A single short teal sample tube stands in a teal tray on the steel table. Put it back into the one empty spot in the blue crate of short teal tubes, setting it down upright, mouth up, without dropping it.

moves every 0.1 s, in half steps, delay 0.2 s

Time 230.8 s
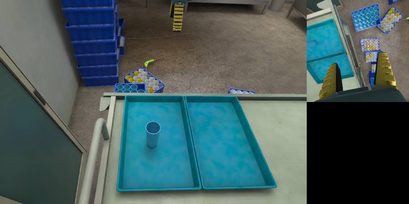C548 R527585429500600500496500600092e597550444

hold
B504500500
B513500500
B525500500
B538499500
B548499501
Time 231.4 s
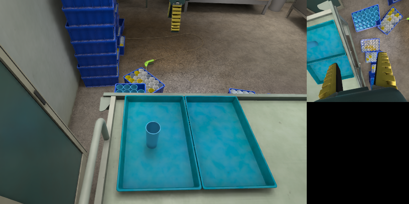C548 R524585429500600500496500600092e594550444

B556500501
B561500500
B563499500
B562499500
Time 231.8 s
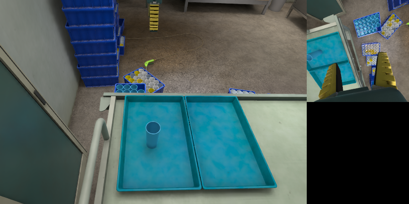C548 R502585428500600500496500600092e575550444

B558499501
B552499501
B544500500
B533500500
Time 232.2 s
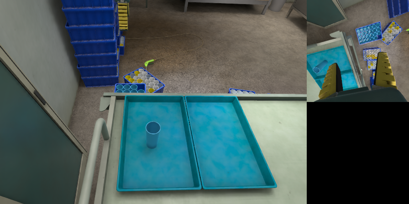C548 R472585428500600500496500600092e542550443

B521499500
B509499500
hold
hold
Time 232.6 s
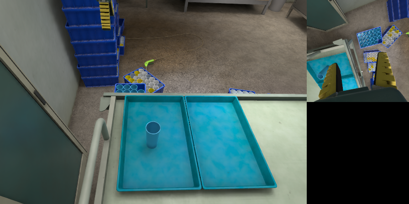C548 R461585428500600500496500600092e531550443

hold
hold
hold
R510508480
R521520455
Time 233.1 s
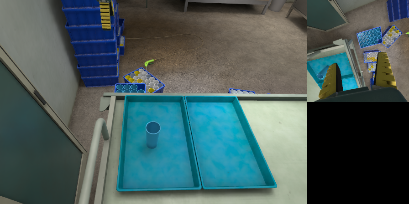C548 R462585428500600500496500600092e532550443

R534530430
R541536415
R547540407
R547540407
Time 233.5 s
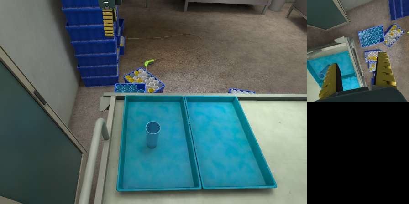C548 R466588419500600501496499600092e534551444

R545540405
R545540405
R546540405
R546540405
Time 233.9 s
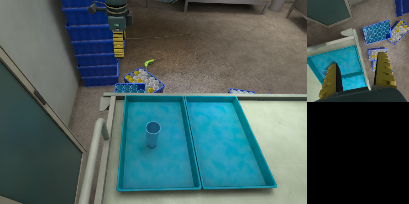C548 R477597399500600501496499600092e534553444

R545538405
R544538403
R546540405
R546540405
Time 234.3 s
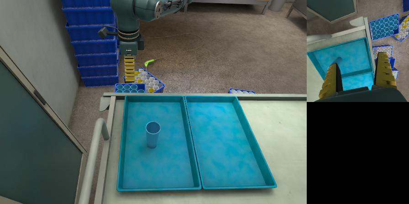C548 R487606378500600501496499600092e532555437

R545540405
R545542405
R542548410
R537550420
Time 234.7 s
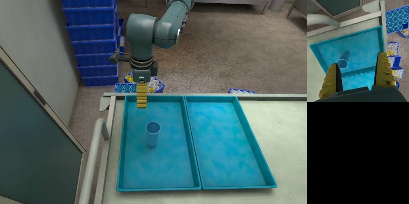C548 R499616355500600501496499600092e530557421

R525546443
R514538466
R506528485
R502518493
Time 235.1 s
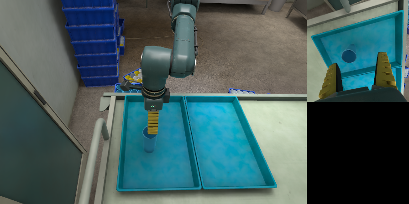C548 R506625342500600501496499600092e530556411

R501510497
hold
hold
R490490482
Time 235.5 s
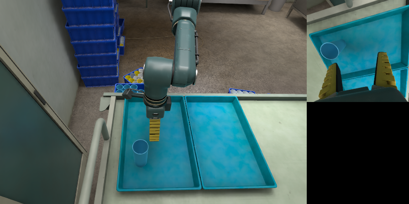C548 R507630340500600501496499600092e530557409

R481480462
R470468436
R464464428
R462460422
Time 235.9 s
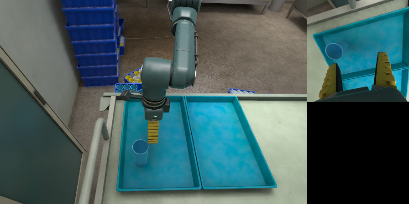C548 R505628336500600500496500600092e529555405

R466464429
R474470447
R482478464
R491486478
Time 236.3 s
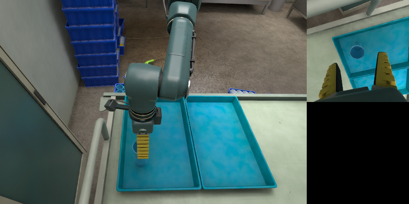C548 R497620318500600501496499600092e524541384

R495492485
R497496492
hold
hold
